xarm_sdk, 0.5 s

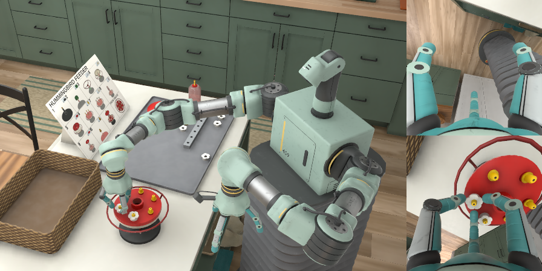R 627 -240 146, 0 -2 -100, -86 50 -1, 35, tips 0 -26 146, 23 13 146, -21 12 146. L 429 143 324, 0 0 -100, 0 -100 0, 142, tips 0 82 147, 71 -41 147, -71 -41 147. Base. Camera 921 884 1362, -37 -68 -63, -88 47 1
right.set_servo_cartesian([627.0, -239.8, 146.3, -179.3, -0.8, -120.1])
right.set_gripper_position(210)
right.move_thumb(0.0, -26.5, 146.1)
right.move_index(22.6, 12.7, 146.2)
right.move_middle(-21.2, 11.7, 145.8)
left.set_servo_cartesian([429.5, 143.3, 323.6, -180.0, 0.1, 0.0])
left.set_gripper_position(850)
left.move_thumb(0.0, 82.0, 146.6)
left.move_index(71.1, -41.0, 146.5)
left.move_middle(-71.1, -41.0, 146.5)
base.move(0.0, 0.0, 0.0)

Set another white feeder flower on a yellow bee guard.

right.set_servo_cartesian([571.8, -293.7, 203.9, -179.4, -0.7, -122.2])
right.set_gripper_position(270)
right.move_thumb(0.0, -30.1, 146.2)
right.move_index(25.8, 14.4, 146.2)
right.move_middle(-26.2, 14.7, 145.9)
left.set_servo_cartesian([429.3, 143.8, 323.7, -179.9, 0.0, 0.0])
base.move(-0.1, -0.1, 0.0)
